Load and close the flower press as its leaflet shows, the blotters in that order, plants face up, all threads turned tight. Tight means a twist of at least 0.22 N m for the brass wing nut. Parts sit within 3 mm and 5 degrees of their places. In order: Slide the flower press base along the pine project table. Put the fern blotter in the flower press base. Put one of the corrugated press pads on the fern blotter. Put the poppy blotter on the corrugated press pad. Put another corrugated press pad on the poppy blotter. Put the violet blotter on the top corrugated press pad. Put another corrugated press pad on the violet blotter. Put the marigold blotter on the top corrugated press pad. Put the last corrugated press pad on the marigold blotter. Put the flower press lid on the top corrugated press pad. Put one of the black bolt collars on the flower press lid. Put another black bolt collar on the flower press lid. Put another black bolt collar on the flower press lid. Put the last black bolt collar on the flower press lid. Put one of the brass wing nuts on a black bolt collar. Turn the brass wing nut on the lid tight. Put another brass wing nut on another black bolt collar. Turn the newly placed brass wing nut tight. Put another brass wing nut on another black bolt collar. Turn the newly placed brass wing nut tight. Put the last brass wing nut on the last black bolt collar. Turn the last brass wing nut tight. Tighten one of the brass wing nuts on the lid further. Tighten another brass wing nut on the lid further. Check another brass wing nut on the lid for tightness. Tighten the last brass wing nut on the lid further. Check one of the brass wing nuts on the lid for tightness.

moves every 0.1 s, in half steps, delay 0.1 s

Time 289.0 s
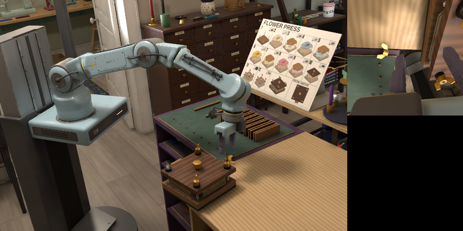C525 R529673552488599489447484417051e468597597

R510554572520418505500
R507546552514440503500
R504530532508464502500
R501514516504484500500
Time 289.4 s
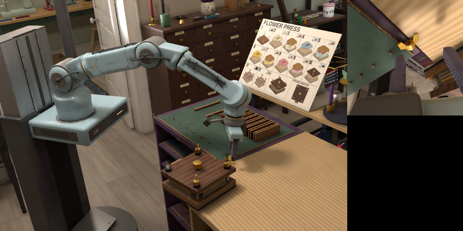C525 R531683567487599496506496400051e469598599

R500504504502496500500
hold
R500500498500500500500
R500500500
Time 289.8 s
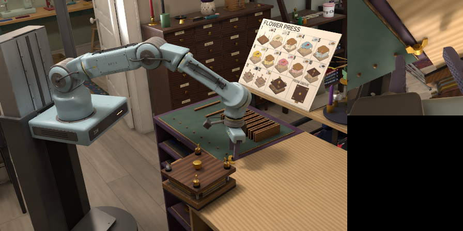C525 R531685569488599497513498401051e470599599

hold
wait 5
R498516500
R494530500
R494532496502498502500
